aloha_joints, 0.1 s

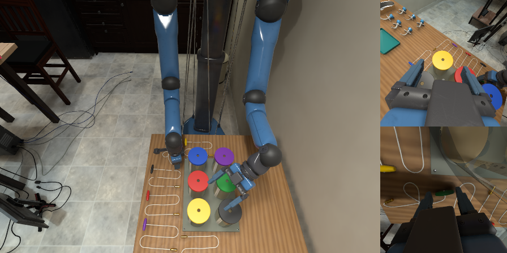R joints -14 17 71 0 -88 -99, 525 -103 831, 0 0 -100, 92 40 0, 59. L joints 4 32 76 41 -76 -53, 726 112 1075, 50 -61 -62, -78 -63 0, 94. Torso joints 773. Camera 916 27 1748, -57 -8 -82, -16 99 1
[0.062, 0.556, 1.335, 0.721, -1.329, -0.925, 1.00, -0.249, 0.304, 1.235, -0.001, -1.542, -1.729, 0.63, 0.773]

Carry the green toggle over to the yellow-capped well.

[0.062, 0.556, 1.335, 0.722, -1.329, -0.925, 1.00, -0.249, 0.311, 1.184, -0.001, -1.496, -1.733, 0.63, 0.773]
